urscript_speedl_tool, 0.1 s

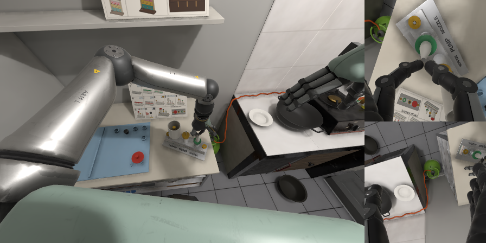R 375 242 245, 0 100 0, -99 0 10, 126, tips 0 -75 145, 23 74 147, 0 74 147, -23 74 147. L 90 580 349, 1 100 2, -85 2 -52, 1, tips 0 8 144, 23 -95 135, 0 -10 146, -23 -97 134. Base. Camera 1601, 0 80 60, 100 0 0

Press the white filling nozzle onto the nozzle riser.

speedl(in_tool([0.004, -0.001, -0.001, 0.00, 0.00, 0.00]), a=5) # right
rq_move(0) # right
set_thumb([0.000, 0.000, 0.000]) # right
set_index([0.000, 0.000, 0.000]) # right
set_middle([0.000, 0.000, 0.000]) # right
set_ring([0.000, 0.000, 0.000]) # right
speedl(in_tool([-0.051, 0.122, -0.081, -0.01, 0.00, -0.04]), a=5) # left
rq_move(241) # left
set_thumb([0.000, 0.019, 0.006]) # left
set_index([0.000, -0.021, -0.017]) # left
set_middle([0.000, 0.000, 0.000]) # left
set_ring([0.000, -0.014, -0.016]) # left
set_base([0.000, 0.000, 0.00])
